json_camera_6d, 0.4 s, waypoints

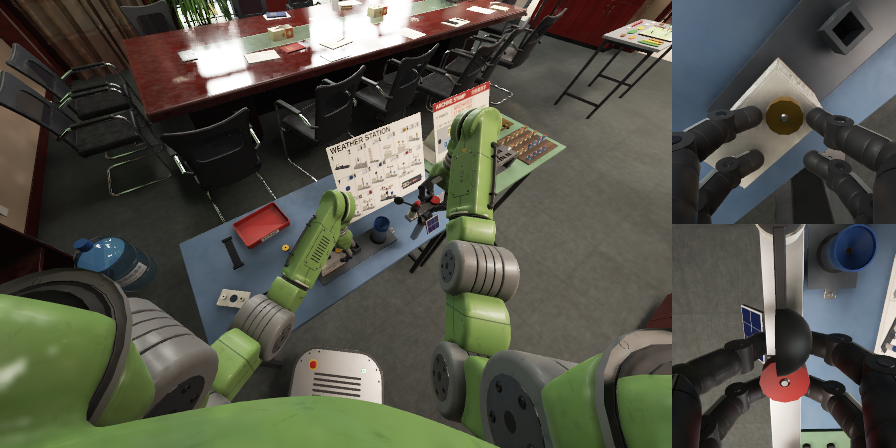R 299 -64 690, 0 56 83, -55 -69 47, 16, tips 18 -16 145, 18 17 145, -18 17 145, -18 -16 145. L 3 100 767, 0 57 82, 97 20 -14, 31, tips 18 23 146, 18 -23 146, -18 -23 146, -18 23 147. Base. Camera 808, 0 -56 -83
{"right": {"position": [0.299, -0.064, 0.690], "rotation": [-0.836, 0.452, -0.311, -0.549, -0.691, 0.471], "gripper": 0.016, "thumb": [0.018, -0.016, 0.145], "index": [0.018, 0.017, 0.145], "middle": [-0.018, 0.017, 0.145], "ring": [-0.018, -0.016, 0.145]}, "left": {"position": [0.003, 0.100, 0.767], "rotation": [0.243, -0.800, 0.549, 0.970, 0.200, -0.138], "gripper": 0.031, "thumb": [0.018, 0.023, 0.146], "index": [0.018, -0.023, 0.146], "middle": [-0.018, -0.023, 0.146], "ring": [-0.018, 0.023, 0.147]}, "base": [0.000, 0.000, 0.000]}

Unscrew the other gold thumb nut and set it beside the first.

{"right": {"position": [0.299, -0.065, 0.689], "rotation": [-0.836, 0.453, -0.310, -0.549, -0.690, 0.472], "gripper": 0.002, "thumb": [0.018, 0.022, 0.122], "index": [0.019, -0.037, 0.097], "middle": [-0.018, -0.036, 0.100], "ring": [-0.018, 0.035, 0.104]}, "left": {"position": [-0.009, 0.093, 0.771], "rotation": [0.862, -0.416, 0.289, 0.506, 0.712, -0.487], "gripper": 0.022, "thumb": [0.018, 0.018, 0.146], "index": [0.018, -0.019, 0.146], "middle": [-0.018, -0.018, 0.146], "ring": [-0.018, 0.018, 0.147]}, "base": [0.000, 0.000, 0.000]}
